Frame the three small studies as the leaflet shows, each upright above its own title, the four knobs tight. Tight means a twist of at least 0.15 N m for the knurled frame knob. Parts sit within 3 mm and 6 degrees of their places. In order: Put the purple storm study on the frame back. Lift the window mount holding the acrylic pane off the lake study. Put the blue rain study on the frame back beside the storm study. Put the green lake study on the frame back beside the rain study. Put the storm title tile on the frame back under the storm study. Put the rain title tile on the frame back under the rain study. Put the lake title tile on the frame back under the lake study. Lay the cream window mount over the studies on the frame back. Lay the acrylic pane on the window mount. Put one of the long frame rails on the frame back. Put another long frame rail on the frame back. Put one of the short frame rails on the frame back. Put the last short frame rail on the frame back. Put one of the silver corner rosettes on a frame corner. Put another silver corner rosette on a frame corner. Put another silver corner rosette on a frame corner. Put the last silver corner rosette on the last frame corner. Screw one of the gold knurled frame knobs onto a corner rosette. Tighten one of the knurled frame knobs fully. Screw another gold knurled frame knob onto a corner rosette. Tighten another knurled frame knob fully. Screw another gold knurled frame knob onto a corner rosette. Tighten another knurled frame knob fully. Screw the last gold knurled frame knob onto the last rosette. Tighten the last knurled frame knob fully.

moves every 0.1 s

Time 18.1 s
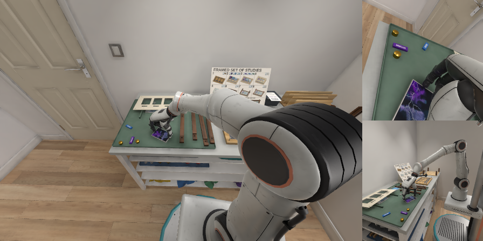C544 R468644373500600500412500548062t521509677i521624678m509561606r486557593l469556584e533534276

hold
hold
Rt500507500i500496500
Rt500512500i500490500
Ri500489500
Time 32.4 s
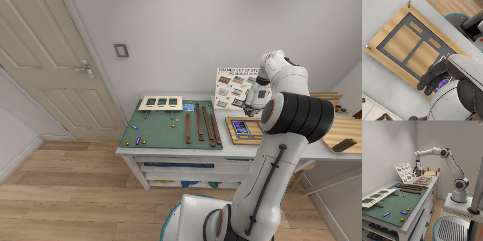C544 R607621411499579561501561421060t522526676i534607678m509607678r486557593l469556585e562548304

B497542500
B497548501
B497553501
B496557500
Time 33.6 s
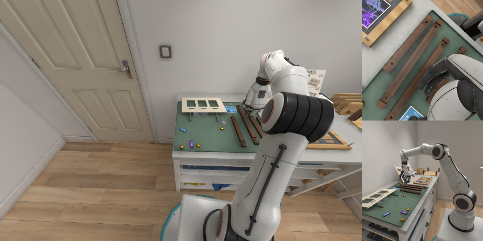C544 R607621411499579561501561421060t522526676i534607678m509607678r486557593l469556585e564548304

B496571500
B496570500
B496567500
B495563501
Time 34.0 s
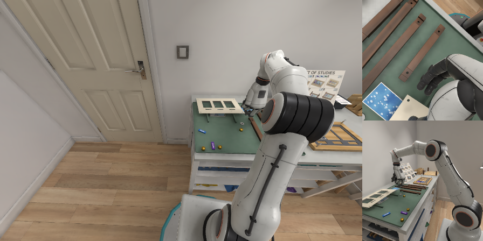C544 R607621411500579561501561421060t521526676i534607678m509607678r486557593l469556585e560548304

B496559501
B496556500
B497551500
B497545500
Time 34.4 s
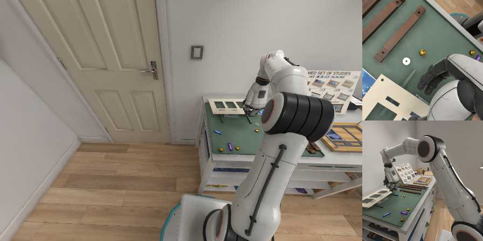C544 R607621411500579561501561421060t521526676i534607678m509607678r486557593l469556585e561548304

B498540500
B498534500
B498528501
B498521500
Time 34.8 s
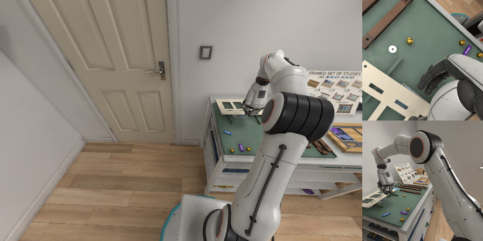C544 R607621411500579561501561421060t521526676i534607678m509607678r486557593l469556585e562548304

B499514500
B500507500
hold
hold
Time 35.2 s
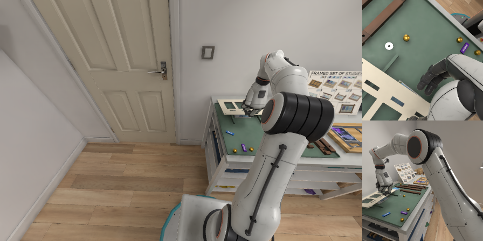C544 R607621411500579561501561421060t522526676i534607678m509607678r486557593l469556585e560548304

hold
hold
R502499499
R505499499
R509500498500501500500
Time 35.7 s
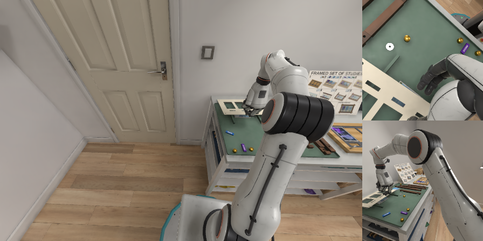C544 R608621411499579561501561421060t522526676i534607678m509607678r486557593l469556585e561548305

R511503498
R509510498
R506516499
R502516499
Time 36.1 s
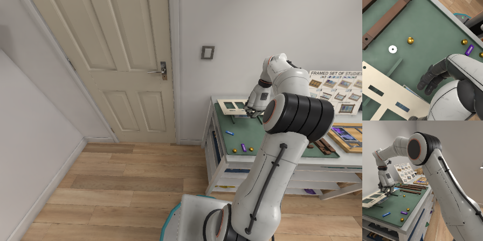C544 R612625411500579561500561421060t522526676i534607678m509607678r486557593l469556585e562549306

R500511498
R499505498
hold
hold
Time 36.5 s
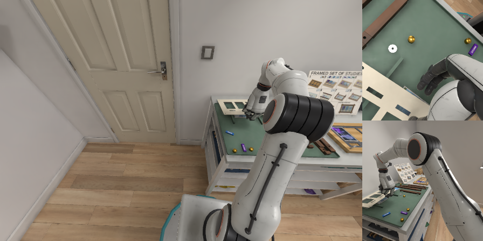C544 R612628411500579561500561421060t522526676i534607678m509607678r486557593l469556585e562549305

hold
R500501500
R501504500
R501509499
R501513498
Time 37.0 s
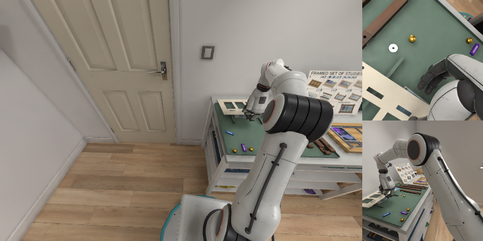C544 R612631411500579561500561421060t522526676i534607678m509607678r486557593l469556585e563549306

R500516499
R500517500
R500514503
R501509505
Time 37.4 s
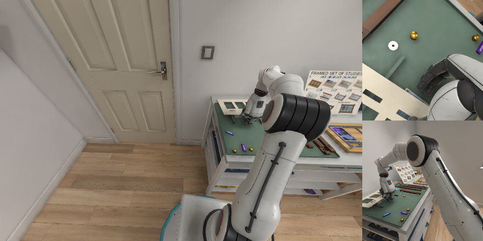C544 R612638412500579561500561421060t522526676i534607678m509607678r486557593l469556585e563550307

R500505509
R500502511
R500500513
R500500514
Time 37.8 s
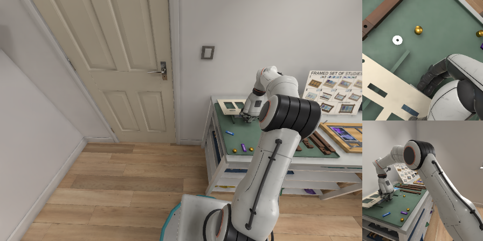C544 R613639416500579561500561421059t522526676i534607678m509607677r486557593l469556585e564554312

R499500513
R499500510m501501501
R500500507
R501500505
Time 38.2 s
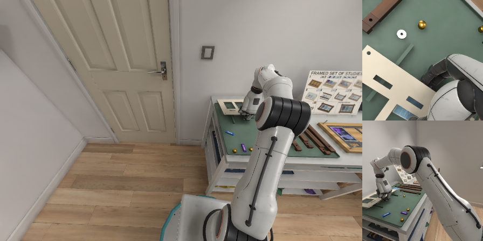C544 R612639421500579561500561421060t521526677i534607678m509607678r486557593l469556585e565558315

hold
R500500500m500501500
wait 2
R500500499t500505500i500501500m499495500
R500499498502500500500
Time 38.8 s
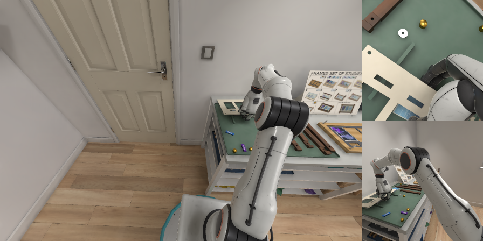C544 R613639422500579561500561421059t522527677i534607678m509606678r486557593l469556585e565558316

R500498497504501500500t500505500m500495500
R500497496505501500500t500504500m500495500
R500496495505500500500t500504500
R500495495506500500500
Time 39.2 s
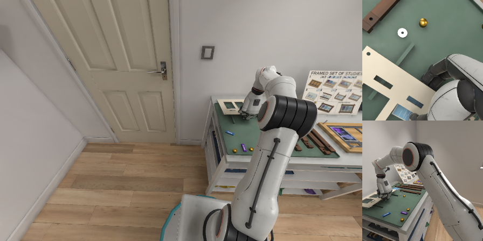C544 R613639421501575566499566425050t522533677i534608678m509600678r486557593l469556585e564554312

R500495495506500500500t500507499i500495500m500496499r500500499l501500499
R499495494506500500500t501518496i499490499m500491497r500500496l501501496
R499496494506499500500t502528492i499485498m500486495r500500496
R500496495505499500500t503530489i499485496m499484493r500500496l501501496
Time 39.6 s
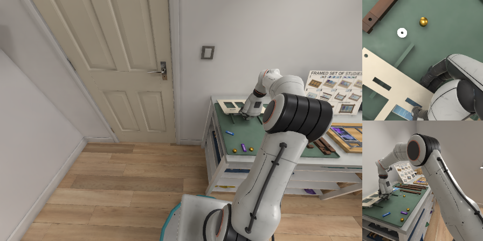C544 R612637420501569573500573431022t523551673i533598677m509592676r486557590l470556581e563549305

R500497496505500500500t502519492i499490497m499489495r500500496l501501497
R500498496505500500500t501514495i499488497m499487496r500501496l501501497
R500499495505500500500t500510498m500486496r500501496l500501497
R500499494505500500500t501511497i499491499m500485496r500501496l500500497
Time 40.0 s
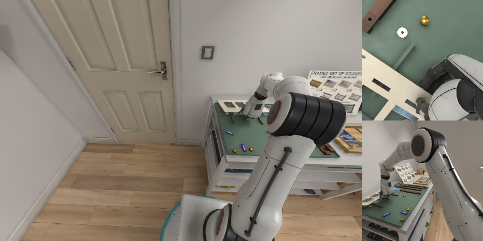C544 R613637419501564577500577436000t524565668i532587674m508586675r486557586l470558578e562546301

R499499495505500500500t501512496m500485495r500501496l500501497
R499499495505500501500t501514495i499491498m499484494r499501496l500501497
R500499496505500501500t501517493i499491497m499484493r499501497l500501497
R500499496505500500500t501520492i499489497m499481492r499502498
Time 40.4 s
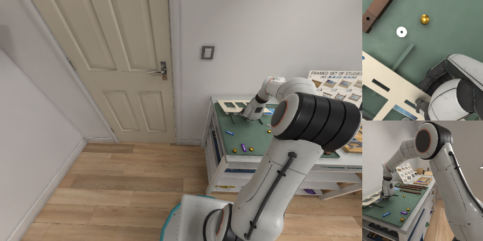C544 R613636418500556583500583444000t524564670i532585675m509584676r486559581l469559573e560543297

R500499496505500500500t501521491i499488497
R500500495505500500500m499480491r500502499
R500499496504500501500t501523490i499487496m498479491
R499499496504500501500
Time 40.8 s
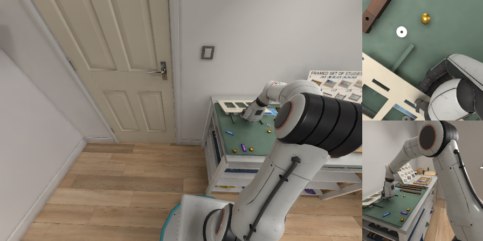C544 R613636417501550587500587450000t524563671i533584676m510583677r486560579l469559572e560542293

R499499497503500500500
R500499498t501525488m499479489
hold
hold
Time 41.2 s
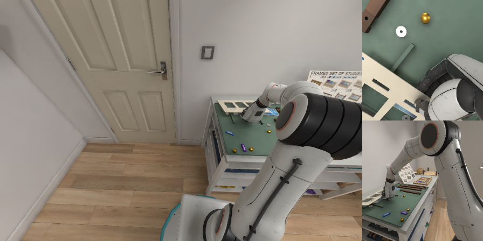C544 R613636416501548588501588452000t525563672i533584676m510582678r486561579l469559572e559541292

hold
hold
R500498498
hold
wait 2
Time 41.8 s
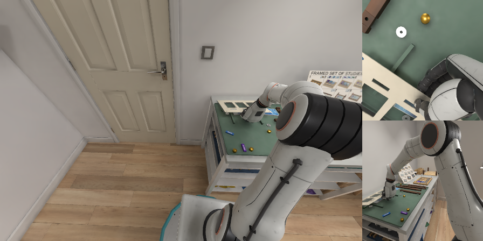C544 R613636416501548588501588452000t525563672i533583676m511582678r486561579l469559572e559541292

R500497498503500501500
R500494498505500501500
R499491497508500500500
R499488496510500500500
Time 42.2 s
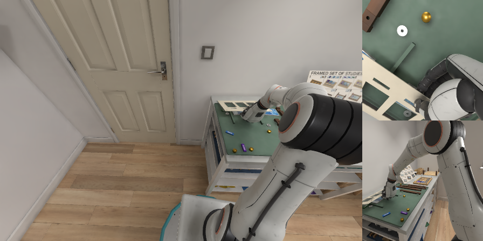C544 R613634416500542591501591458000t525563672i533583676m511582678r486561579l469559572e558540289

R499484495512500501500
R499481496514500501500
R500479496515500500500
R500478496515500500500t501527487i498489496
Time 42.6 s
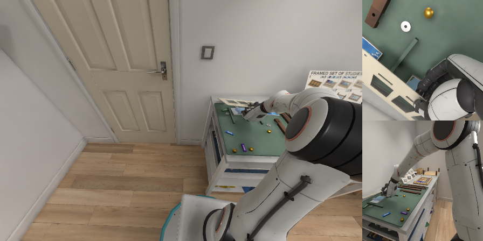C544 R612625415500521598500598479000t526561673i533583676m510581677r486561579l469559572e556537282

R500478494514500501500
R500479493512500500500t500529485
R500483494510500500500
R500489496507500500500
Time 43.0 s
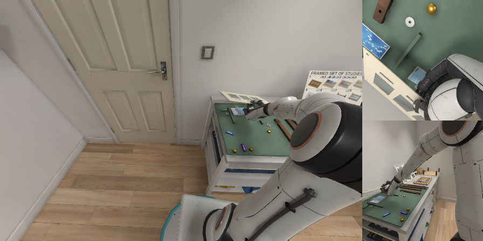C544 R613617413501506600500600494000t526561673i533583676m510580677r486561579l469559572e553535277

R500494498
hold
hold
R500498499502500500500t500530485i498489496m497482491
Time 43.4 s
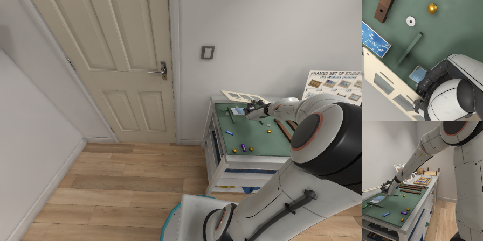C544 R613616413500505600500600495000t526561673i533584676m510580677r486561579l469559572e553535276

hold
R501498497
R503498492
R507498483
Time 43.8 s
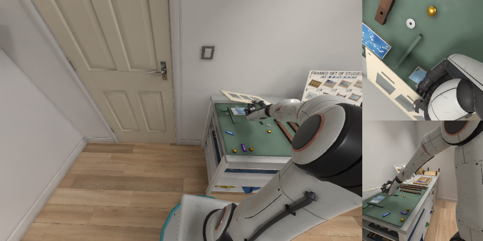C544 R614616411500504600500600496000t525561673i532584676m508580677r486561579l469559572e553535275

R512497472
R516497464500501500500
R519498459
R521498456
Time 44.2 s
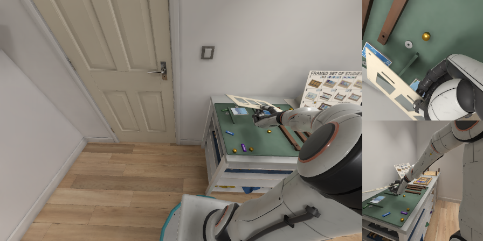C544 R621616395501505600500600495000t525561673i532584676m508580677r486561579l469559572e550533269

R521498455
R520498456500501500500
R520498456
R521498456
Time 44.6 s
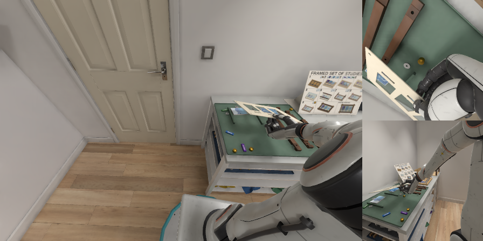C544 R630616375502506600500600494000t525561673i532584676m508580677r486561579l469559572e547532263

R521499456
R521499456500501500500
R521498456t499530485i499490497m499483492
R520498457
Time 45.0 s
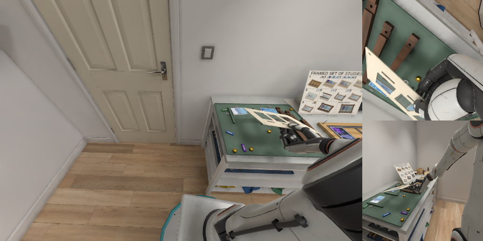C544 R639616356503507600500600493000t525561673i532584677m508580677r486561579l469559572e546532261

R520499456500501500500
R520499456
R521498456
R521499456501501500500
